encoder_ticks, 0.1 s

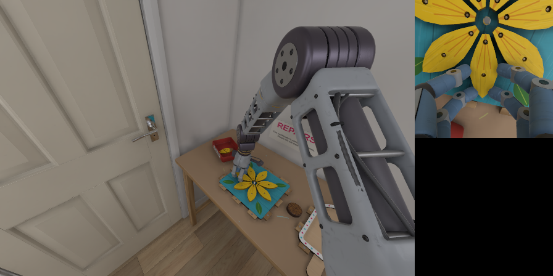R joints -19 49 99 0 32 -144, 810 187 23, 0 0 -100, -95 30 0, 33, tips 18 -24 146, 18 25 146, -18 13 146, -18 -17 146. Torso joints 449. Head 15 37. Camera 278 212 634, 77 21 -60, 26 -97 0
1833,2609,3177,2048,2407,412,33,18,-24,146,18,25,146,-18,13,146,-18,-17,146,449,2218,2470

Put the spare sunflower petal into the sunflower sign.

1833,2610,3177,2048,2406,412,30,18,-25,146,18,24,146,-18,12,146,-18,-17,147,449,2218,2470
